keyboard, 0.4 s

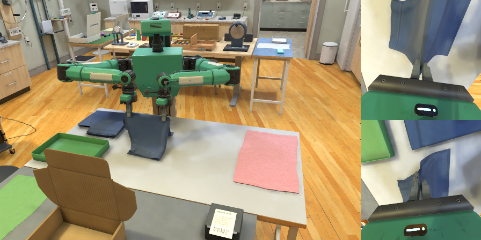R -306 700 1394, -5 99 -11, 29 12 95, 8. L -109 700 1327, -4 99 -12, 30 12 95, 7. Base. Camera 854, -2 47 88, 100 3 0

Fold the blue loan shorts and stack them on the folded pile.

R> r49 k3 j1 x3 L> a1 r50 k3 j1 x1
